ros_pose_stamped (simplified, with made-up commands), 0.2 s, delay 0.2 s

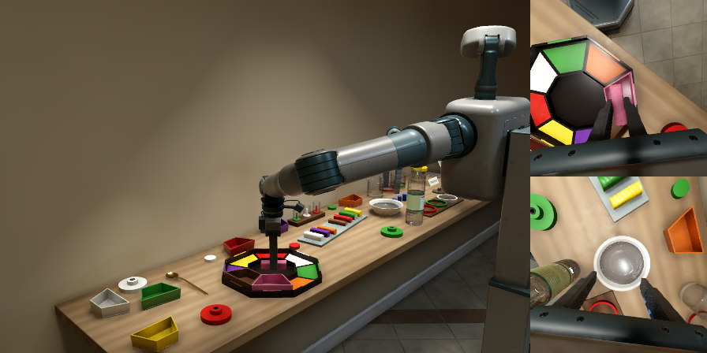R 597 -414 123, 0 0 -100, 86 -51 0, 94. L 466 520 96, 0 0 -100, -69 72 0, 24. Base. Camera -526 1536 764, 69 -68 -26, -71 -71 -1
right_pose: {position: {x: 0.5968, y: -0.4144, z: 0.1231}, orientation: {x: -0.869, y: -0.494, z: 0.001, w: 0.000}}
right_gripper: {position: 0.0945}
left_pose: {position: {x: 0.4659, y: 0.5201, z: 0.0963}, orientation: {x: 0.374, y: -0.927, z: 0.000, w: 0.002}}
left_gripper: {position: 0.0241}
base: {forward: 0.0000, left: 0.0000, turn_left: 0.000}

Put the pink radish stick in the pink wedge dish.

right_pose: {position: {x: 0.5974, y: -0.4143, z: 0.1229}, orientation: {x: -0.869, y: -0.494, z: 0.001, w: 0.000}}
left_pose: {position: {x: 0.4619, y: 0.5329, z: 0.0703}, orientation: {x: 0.383, y: -0.924, z: 0.001, w: 0.003}}
left_gripper: {position: 0.0203}
base: {forward: 0.0001, left: 0.0000, turn_left: 0.000}
